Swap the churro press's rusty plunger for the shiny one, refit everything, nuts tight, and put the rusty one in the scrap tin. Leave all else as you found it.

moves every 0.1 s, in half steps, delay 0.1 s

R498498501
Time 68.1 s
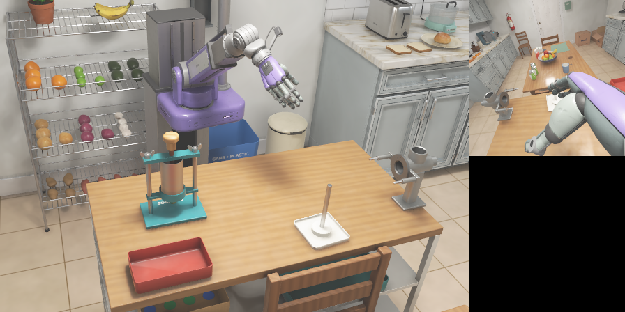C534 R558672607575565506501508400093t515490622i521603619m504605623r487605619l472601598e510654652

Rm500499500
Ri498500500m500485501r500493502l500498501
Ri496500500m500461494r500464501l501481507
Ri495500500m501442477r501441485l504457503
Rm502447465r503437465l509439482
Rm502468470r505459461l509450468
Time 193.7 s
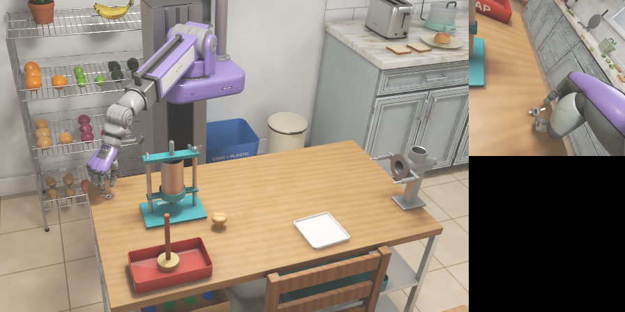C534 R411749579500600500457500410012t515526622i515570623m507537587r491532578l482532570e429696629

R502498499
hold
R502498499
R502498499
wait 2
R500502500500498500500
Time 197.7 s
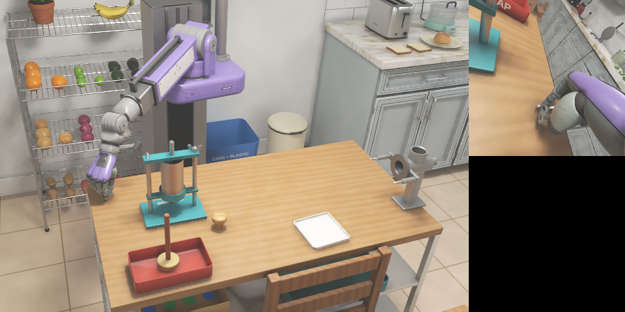C534 R411755578500600500472500404000t515536622i516563622m507532572r492529566l483531557e426701629

R525382486500478500500i500494499
R541366478500470500500
R555364471500464500500t501507498
R565366463500462500500m500500501r500501498
R572370458499460498500l500500502
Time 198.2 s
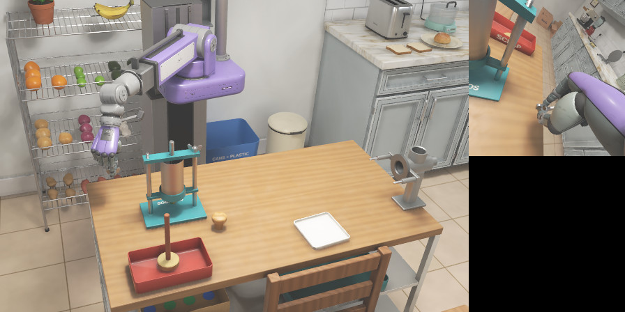C534 R420726573499600500494500400000t516536621i515564622m507533570r492529565l483531556e427679626

R577376456499460498500
R583382454501460497500i501494499m500500501
R585394453502464499500r500500499
R581412454499472498500
R565444463499482498500
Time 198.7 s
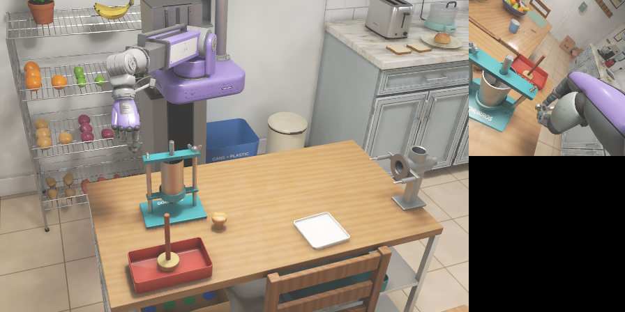C534 R440697562499600500525501403000t516536622i516563622m507532572r492529565l483531557e435654613

R542482476499490498500
R521506488
R509508496499498498500
hold
hold
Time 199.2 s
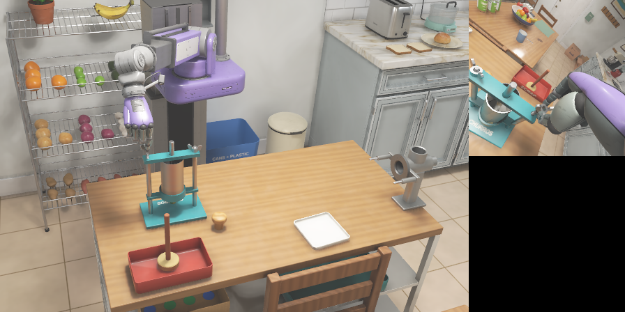C534 R448694558500600500532500405000t516536622i516563622m507532572r492529565l483531557e441650607

hold
R501506502
R501514504
R501518504
R501516502
R500514500
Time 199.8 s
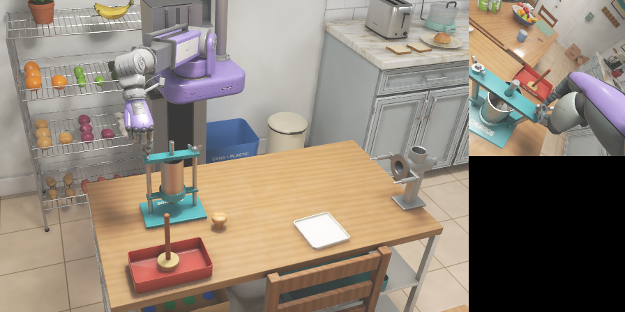C534 R448697558500600500532500405000t516536622i516563622m507532572r492529565l483531557e441652607

R500514500
R499516503
R499514503
R501508502
hold
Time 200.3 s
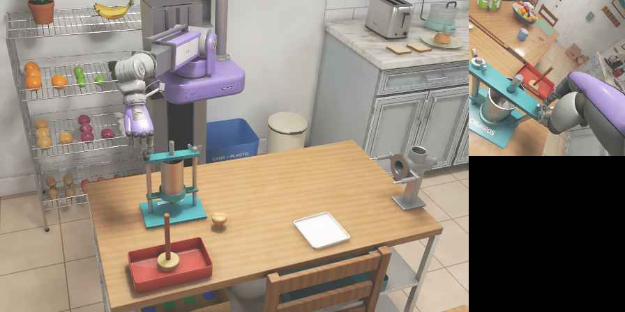C534 R448701558500600500532500405000t516536622i516564622m507532572r492529565l483531557e441655607

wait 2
Rt500503499i500497500r500500499
Rt500501500i500501500r500499500l500500499
Rt500499500r499500500l500500499
R499498503t500499500r500500499l500500501
Rt500499500i500501500r500501500l500500501
Rt500498500
R500496500t500495500i499505500m500500501r500500501
Rt500490500i500509500m500500506r500500505l500500502
Rt500487500i500511500m500500507r500500506l500501508
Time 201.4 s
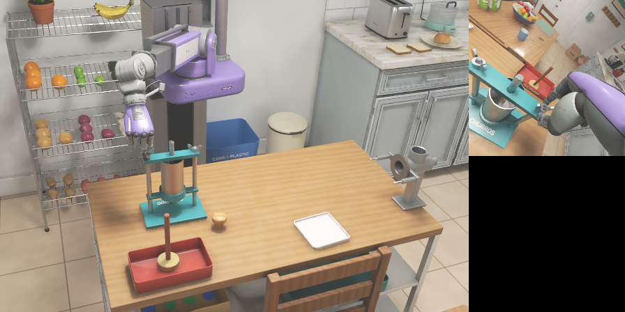C534 R448700558500600500532500405003t515532622i515568623m507533572r492529566l482530557e441655607

R497498503i500507500m500503511r499502509l500501507
R479496508498506501500i500502500r499502508l500501507
R463494514498510501500r499501503
R463494531500514500500m499501503r500501503l500501506
R477496547500514500500m499501503
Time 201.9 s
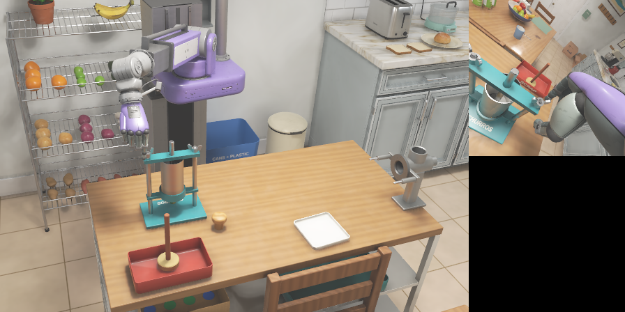C534 R443700560500600499528499404020t515521622i515577623m507535584r491531576l482531566e439655609

R503498554501516502500l500501502
R527500548501514502500i500496500r500500501l500501502
R547500527i500495500
R553500504500504500500i500494500
R545500477i500495500l500500501
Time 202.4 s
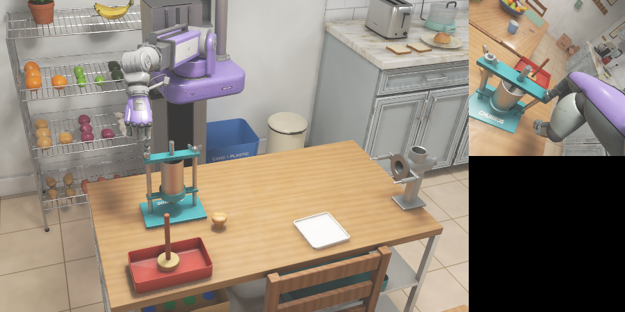C534 R447700569499600500517500402020t515520622i515576623m506536587r492532578l482533570e443655620

R529500459
R502500450i500501500
R478500453i500503500
R457500471i500506500
R447500494i499507500
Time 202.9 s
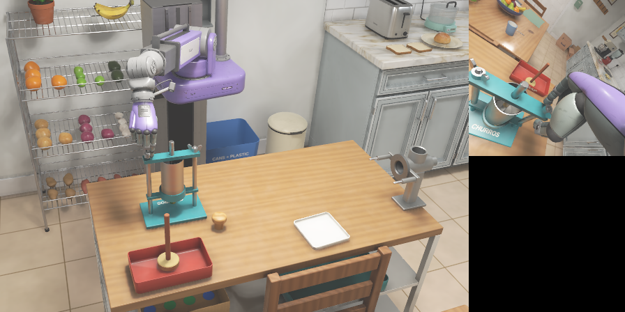C534 R449700560500600500517500401017t515520622i516569623m506536587r492532579l482532571e447655612

R453498524i499507500
R468498544500500500500i499504500
R496498553
R519500551
R542500531i500497500
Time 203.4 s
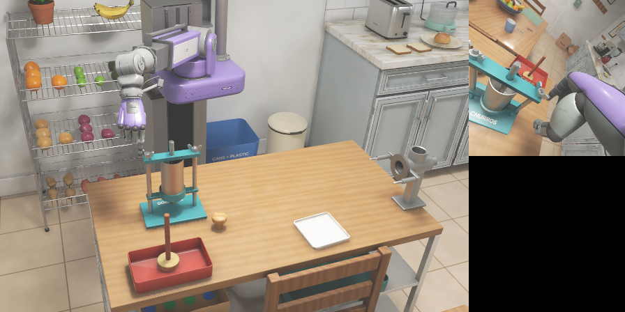C534 R442700567500600500517500401022t515521622i514580623m506536587r492532579l482532571e440655616

R552500508i501495500
R548498480i501494500
R536498461i501496500
R509500450
R482500451
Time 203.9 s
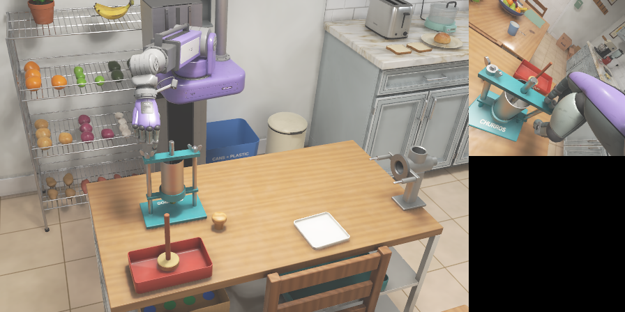C534 R452700566499600500517500401019t515520622i515572623m506536587r492532579l482532571e448655617

R458500469
R448500492i500504501
R452500520i499505501
R464498541i499503500
R492498552
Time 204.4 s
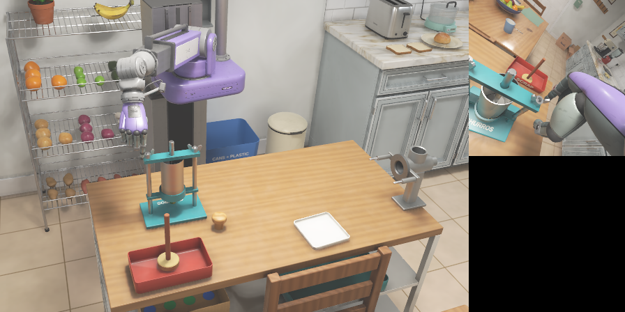C534 R443700561500600500517500402021t515520622i515577623m506536587r492532579l482532571e441655611

R515500550
R539500535i500497500
R550500513i500496500
R548500486
R537500462i501497499
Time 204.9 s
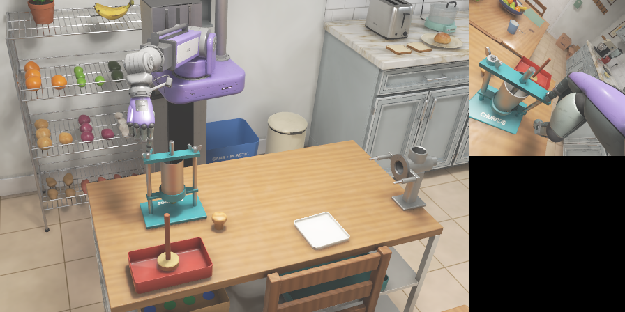C534 R447700569499600500517500401021t515520622i514576623m506536587r492532579l482532571e445656620

R511500451
R487498449i501502499
R461498465i500505500
R448498487i499507501
R451500516i499507501
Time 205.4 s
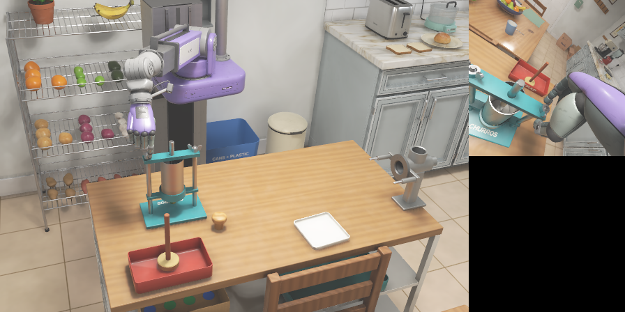C534 R448700559500600500517500402018t515521622i516572622m506536587r492532579l482532571e446655610

R463500538
R487500550i499501500
R511498551i499498500
R536498538i499496500
R549500518i500495500
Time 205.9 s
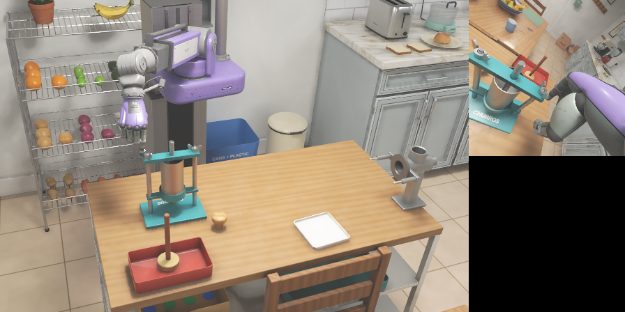C534 R443701567500600499517500401023t515520622i515581623m506536587r492532579l482532571e441656618

R550500490i501494500
R541500467i501495500
R516500451i501497500
R492500450
R468500467i500503500
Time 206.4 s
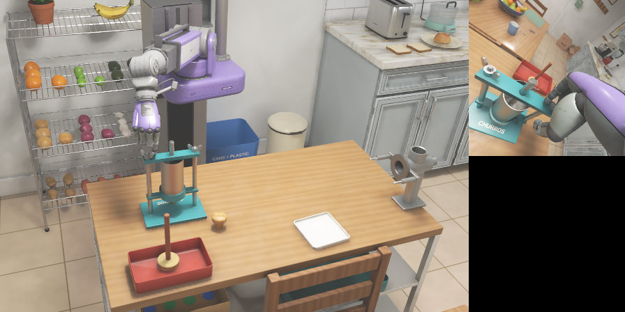C534 R452701563499600500517500401018t515520622i515570623m506536587r492532579l482532571e448656615

R459500488i500505500
R472500493i499506500
R494502489i499505500
R508504488
R512504493i500501500
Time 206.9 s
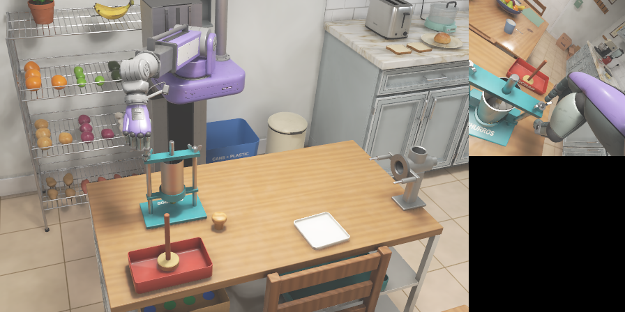C534 R447701558500600500517500402020t515521622i515576623m506536587r492532579l482532571e443656609

R510502498i500499500
R504500500
hold
hold
R501496502499504498500t500503500i500498500
R501496502499508498500t500505500i500497500
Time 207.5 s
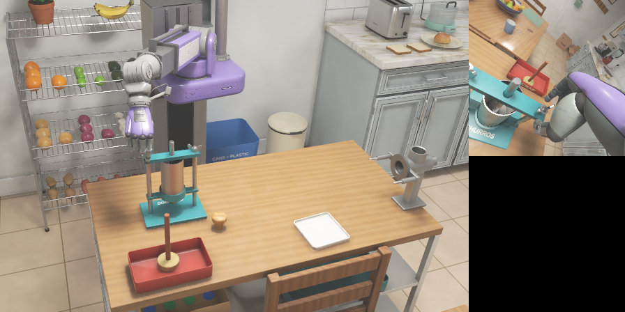C534 R448702558500600500517500401020t515520622i515575623m506536587r492532579l482532571e445657609

R500496500500508500500
R500498500500506500500t500504500
R501500502500504500500t499504500i499497500
R501500502
Rt500504500
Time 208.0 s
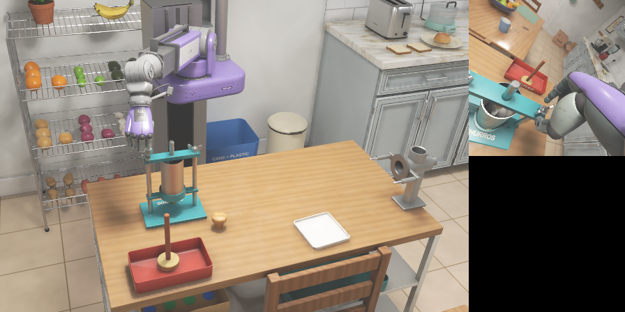C534 R448702558500600500512500401012t515527622i515571623m506536587r492532579l482532571e446656609

Rt500504500i500497500
Rt500504500
R499498503500506500500t500504500i500497500
R499498503500532500500t500504500i500497500
R501498502500562500500t500504500i500497500
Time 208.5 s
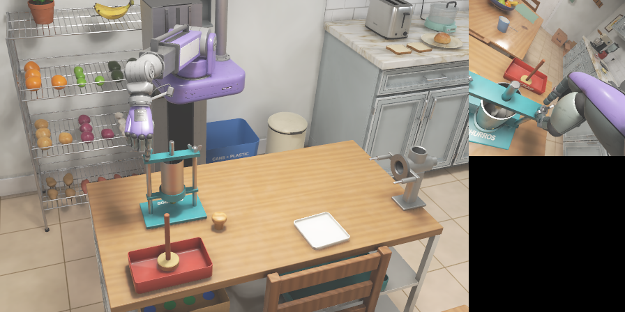C534 R448702558500600500508500400005t515532622i515568623m506536587r492532579l482532571e446656609

R502498499500584500500t500499500i501496500
R502498499500594500500t501501499i500499500
R500500500500596500500t503508497i501492499m500499498r500499498l501500499
R500498500501598502500t503511497i501491498m500499497r500499496l501499497
R500498500501598502500t502511497i501490498m501498496
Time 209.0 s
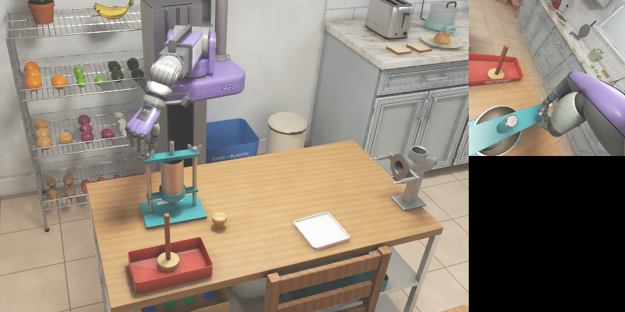C534 R448702558501600500440501420002t514533622i516564623m506536586r492531578l482532570e461656608

R500498500501598502500t502512497i501490498m501499496r500499496l501499497
R500498500501598502500t503513496i501490498m500499496r500499496l501500497
R498498501501594502500t504514495i501489497r500499496
R498498501501584502500t506517494i502486496m500499497r500499496l501500498
R499498503502568499500t507519494i502485496m500499497l501500498
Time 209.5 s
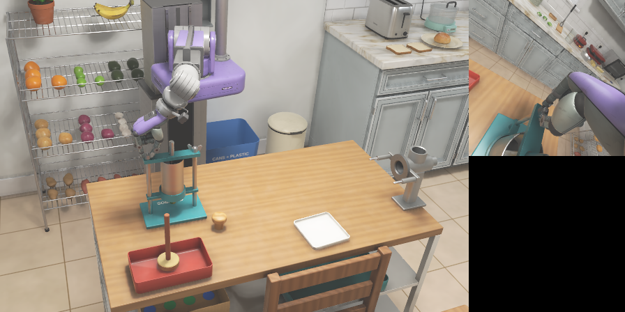C534 R448702557500600499401500488000t510534622i516562622m506534580r492530573l483531565e474656592

R500498504502542499500t510520493i502484495r500500497
Rt512521492i502483495m500500498r500500497l501500499
Rt513522491i502481494m500500498r500500497l501500499
Rt513524491i502481494r500500497l501500499
Rt513525490i502479493m500499498l501500499
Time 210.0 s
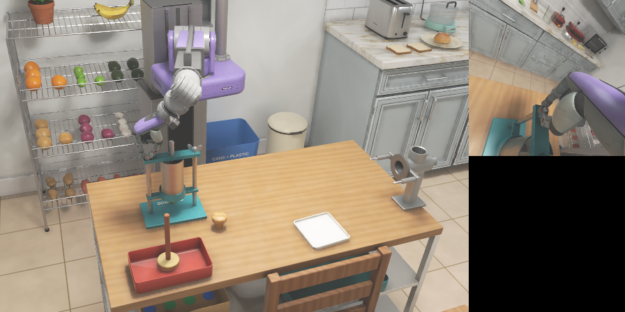C534 R448702557500600500401500512000t509535621i518561622m506534577r492529570l483531562e475656583

R499498503500494500500t507513496i501489497m500500499r500500499
R499498503500484500500t499500500i499500500m500500501r500500501l500500501
R498496501500474500500t499499500i499501500
R499496503500470500500t499499500
R499496503500476500500t500499499i500501500
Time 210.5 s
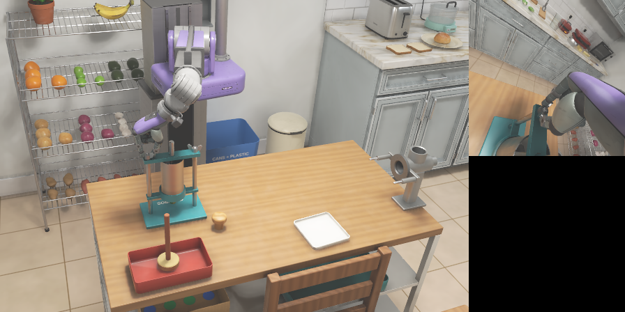C534 R448702557500600500400500500000t509533622i518562622m506533577r492529570l483531562e475656585

Rt500499499
Rt500495499i499505500
Rt503492500i498508501m500501505r499501503l500500502
Rt504490500i498510500m500502507r499502504l500501504
Rt505493501m500502508r499502505l499502504
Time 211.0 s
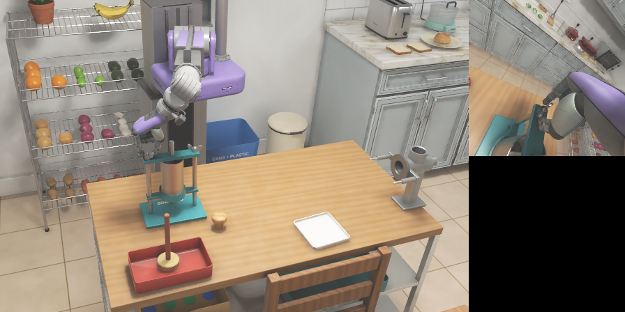C534 R448701557500600500400500492009t510527621i517568623m506534579r492530572l482531563e475655588

R501500502500498500500i499503500m500502505r500501503l500502504
Rm500501503r500500502l500501502
Rt501500500r500500502l500500502
hold
R499488503r500500502l500500503
R499462503497500499500t501497500i500504500
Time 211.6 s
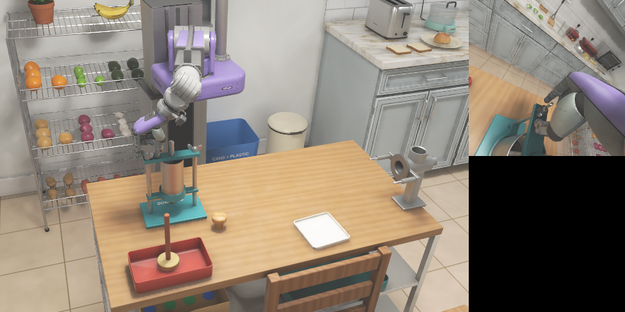C534 R448702557500600500400500491017t514522622i515573623m506536586r492531577l482532568e475656588

R505430509496502500500t501493500i500507500
R524404525489504500500t501490500i500510500
R551396545481504501500t500491500i500508500
R579410567475504501500
R600434578472506500500
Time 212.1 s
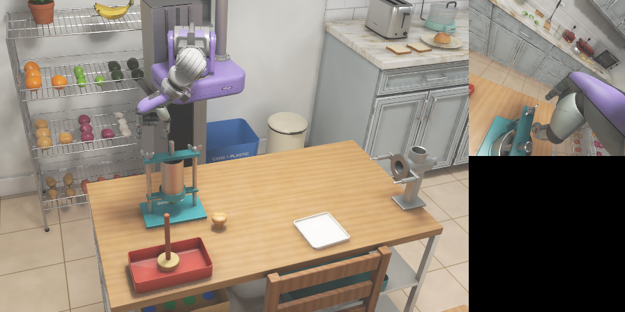C534 R453685561500600493400500493030t515513622i515582623m506536586r492531578l482532570e479642595

R614464581468506501500
R623494577466506500500
R624532562464508501500
R619564543463508499500
R603596517461508500500
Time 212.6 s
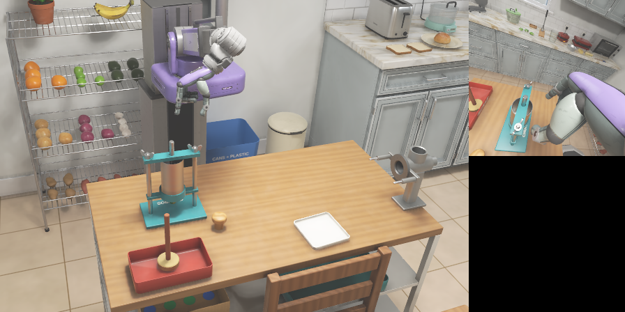C534 R480678578498594466400497499034t515511622i515583623m506536586r492531578l482532570e502641622

R584616496461506500500
R563628474463506499500
R545632460463506499500
R529632446465506498500
R518632440468506499500
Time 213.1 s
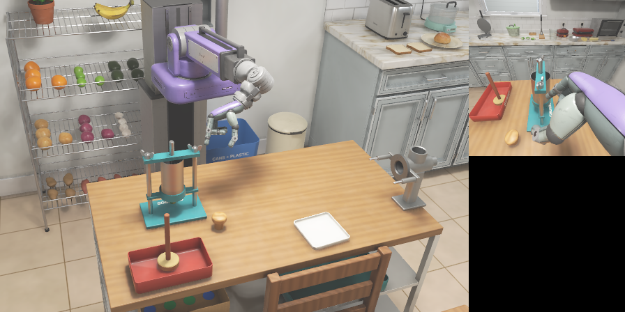C534 R500705575494578438400498506034t515511622i515583623m506536586r492531578l482532570e519671630

R509630433471506498500
R501622434476504498500
R496604439483502500500
R493580453489502500500
R494542472
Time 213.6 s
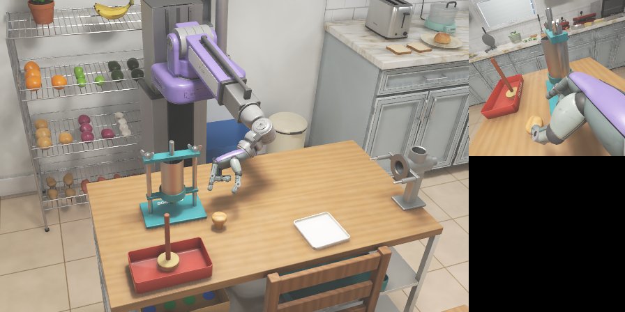C534 R503735559492562422401500510034t515511622i515583623m506536586r492531578l482532570e523703620

R496514491
hold
hold
hold
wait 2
R496498501
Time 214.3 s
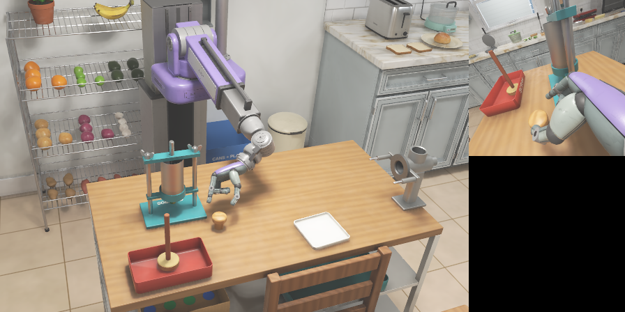C534 R502741556491560421401500511034t515511622i515583623m506536586r492531578l482532570e523708617

hold
hold
hold
R494516489
R492534479
R491546471
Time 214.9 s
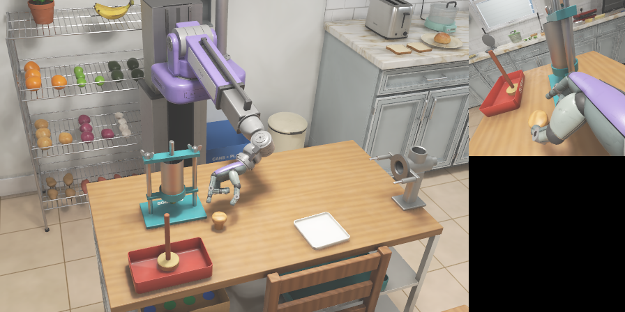C534 R502741555491560421401500511034t515511622i515583623m506536586r492531578l482532570e523708616

R493544471
R495534476
R497522486
R498510494
hold
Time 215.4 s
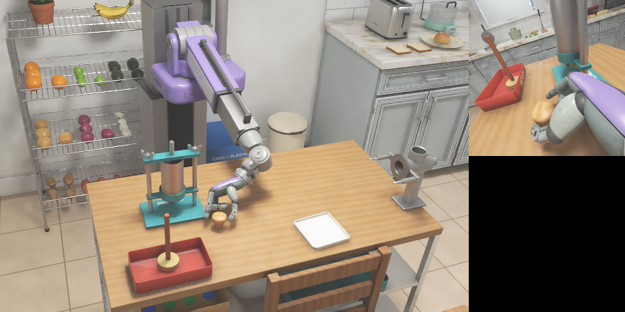C534 R500751549491560421401500511034t515511622i515583623m506536586r492531578l482532570e523717610

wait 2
Rt500504500i500498500
Rt500505500i500497500
Ri500497500
Ri499496500
Ri499496500
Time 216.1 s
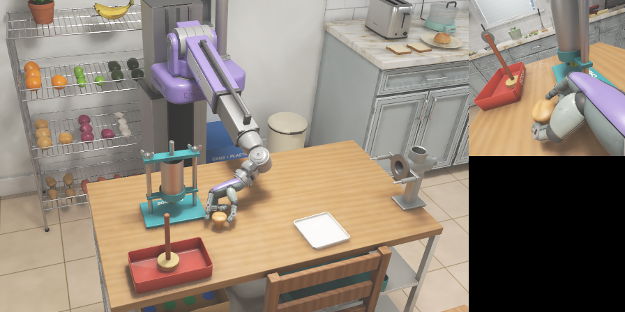C534 R500752549491560421401500511028t515515622i516581623m506536586r492531578l482532570e523717610

Rt500501500i500496500
Rt500502500i500498500
Rt500503500i500497500
Ri500494500
Rt500503500i500494500
Rt500502499
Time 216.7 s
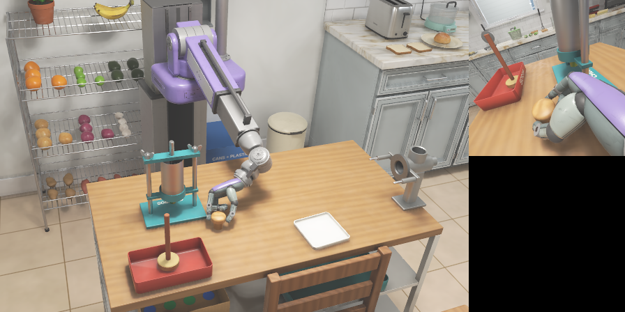C534 R500752549491560421401500511023t515517622i515575623m506536586r492531578l482532570e523717610

Rt501510498i501489499m500499498r500499497l501499498
Rt501517496i502483497m500498496r500499496l501499496
R499488496t501519496i502481497m500498496l502499496
R496466491t501522495i502479496m500498496r500499496l502500496
R489440472498504501500t502522495i502480496m500498496r500499496l502500496
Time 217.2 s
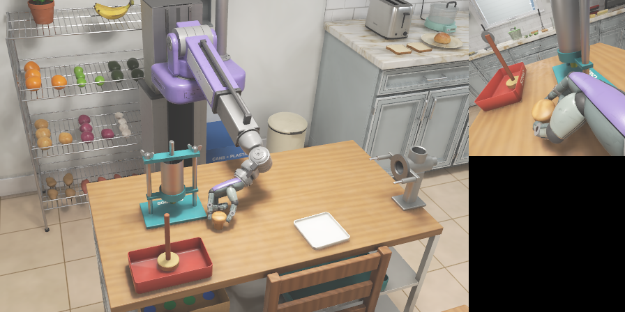C534 R500750548491560421401500511020t515518622i515572623m506534583r492530575l483531566e523717609

R482420447498506501500m500499496r500499496l501499496
R471404428500510500500t502521495m500499496r500499496l501499496
R460392423500512500500t502520495m500499496r500499496l500499496
R454382434498514501500m500499496r500499496
R447374451498516501500m500499496r500499496l500500498
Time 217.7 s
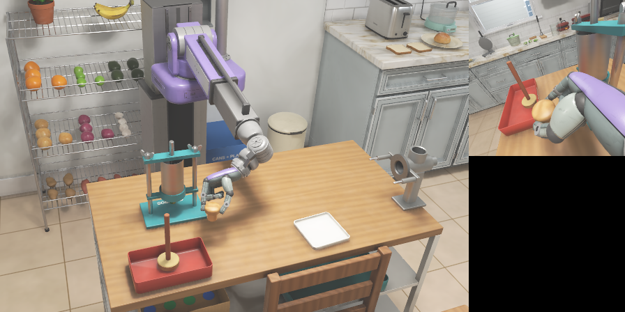C534 R494729533486560422402500518019t515518622i514572623m507532577r492529570l484530560e521700595

R443372479498518501500m500499496r500499496l500501498
R436372507498518501500
R438378539498518501500m500500497r500500497
R437384564498518501500
R438398585500518500500
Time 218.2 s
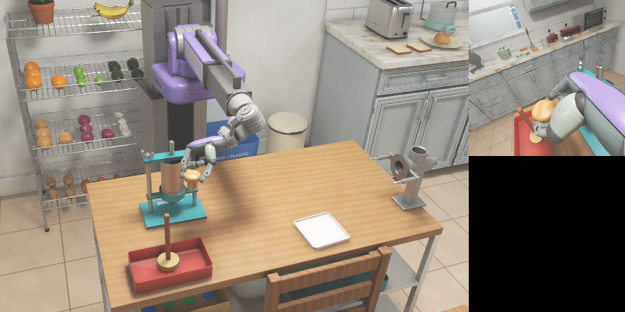C534 R480698533474560424405500532019t515518622i514572623m507532572r492528566l483531557e513675587

R444412600500516500500m500501498r500501498
R449428609498514501500
R454446611499512503500
R462470593501510502500
R475496565
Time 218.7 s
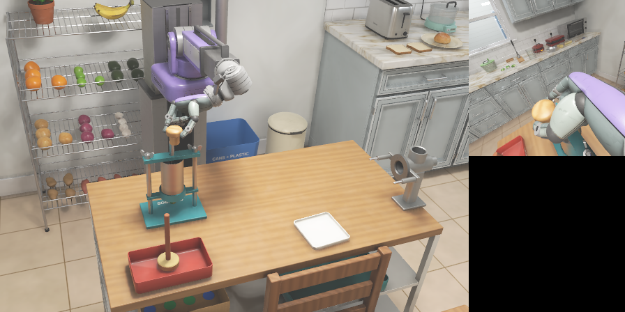C534 R468681555466560427409501542019t515518622i514572623m507533570r492529565l483531557e504658606

R489512534500504500500
R497510514
hold
R498500501
hold
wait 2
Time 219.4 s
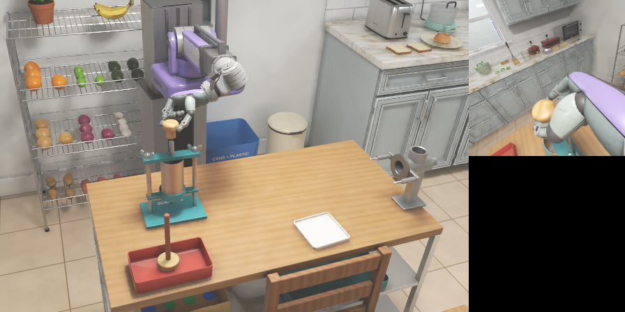C534 R464681564464560429411500545019t515518622i514572623m507533570r492529565l483531557e501658613

R500506500
R500514500
R500518500
R498516501
R498516501
R498520501
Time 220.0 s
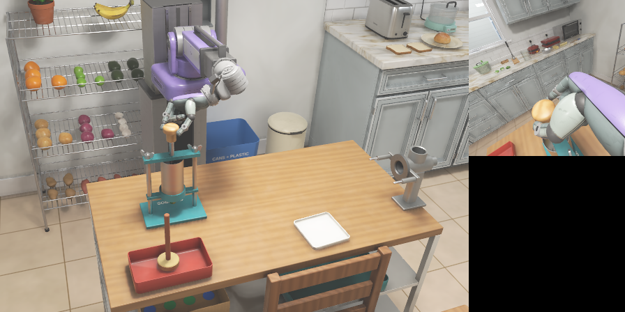C534 R465684564464560429411500545019t515518622i514572623m507533570r492529565l483531557e502661613

R499524503
R499526503
R498520501
R498516501
hold
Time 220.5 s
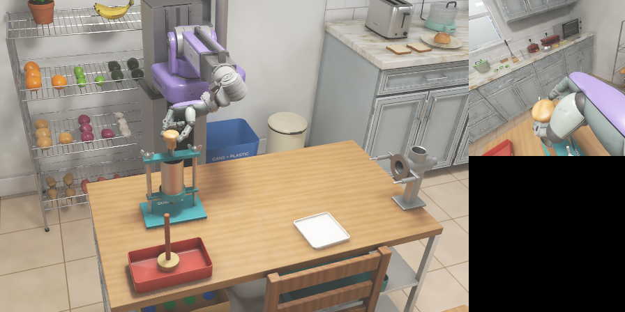C534 R464690564464560429411500545019t515518622i514572623m507533570r492529565l483531557e502666613

Rt500520495i503480496r500500498
hold
hold
Rt500511498i501490499r500500499
Rt501500500i499500500r500500501
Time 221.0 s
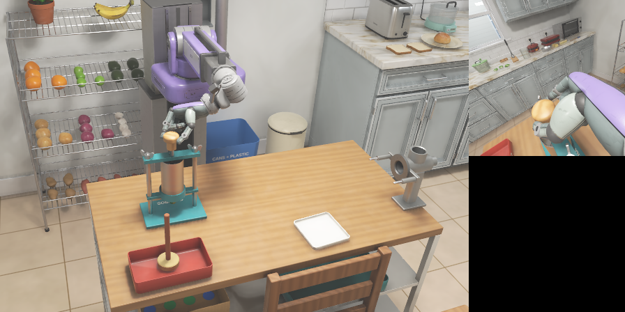C534 R464691564464560429411500545019t515518622i515572623m507533570r492529564l483531557e501667613

Ri500501500
Rt500499500
Ri500501500
Rt500499500r500500499
Rt500495500i500505500m500500501r499500500
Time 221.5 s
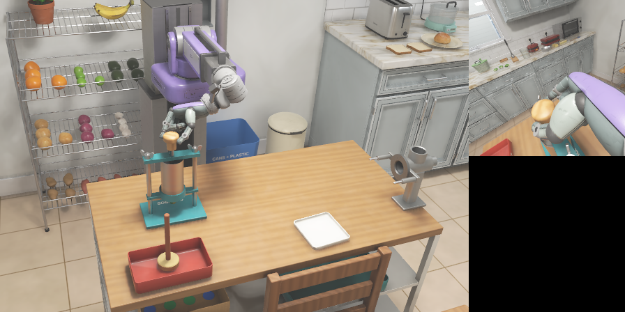C534 R464691564464560429411500545023t516515622i515574623m507533570r493528565l483531557e501667613

Rt499492500i500510500m500502505r499500503l499501504
Rt499492500i500510500m500502508r499502506l499500508
Rt499496500m499502512r500502508l500499508
Rt500501500m500501507l500500508
Rm500502505r500500505l500501504
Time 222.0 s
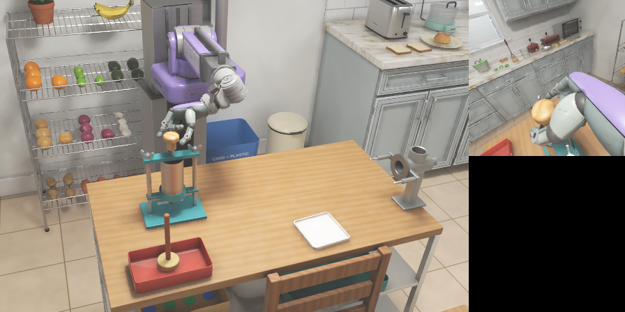C534 R464691564464560429411500545037t515508622i515584623m507534577r492530571l482531563e501667613

Rm500501503r499501503l500502504
Rm500501503r499501503l500501502
Rl500501502
Rm500501503l500500502
hold
R501494504t500497500i501503500
R506476515t500494500i501506499
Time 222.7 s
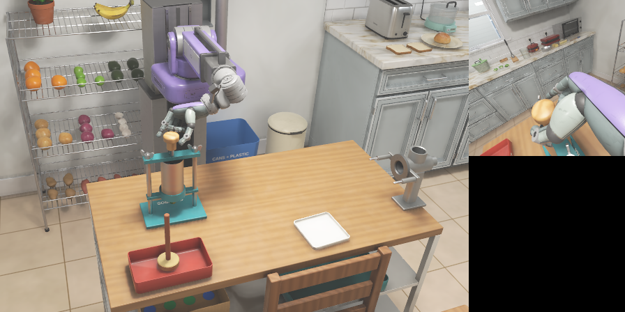C534 R464691564464560429411500545036t515510622i515585623m507536586r491531578l482532570e501667613

R513456529t500491500i501509499m500500501
R522434547t500489500i500510498
R529420560t500488499i500510497
R534416568t500488499i500510497
R534422568t500492500
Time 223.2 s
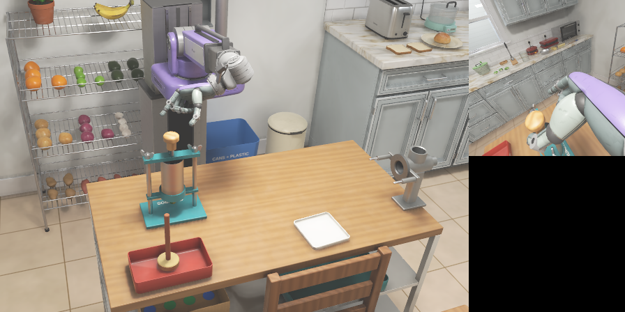C534 R469677574464560429411500545056t515496622i515598620m507536587r491531578l482532570e505657621

R528434558
R520452542
R508474522
hold
hold
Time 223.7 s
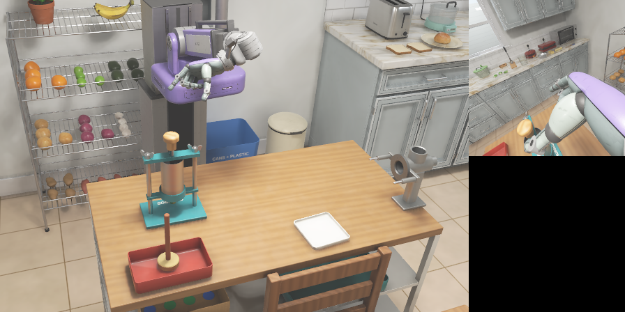C534 R475665585464560429411500545065t515490622i516603619m507536587r491531578l482532570e509646632

hold
hold
hold
hold
hold
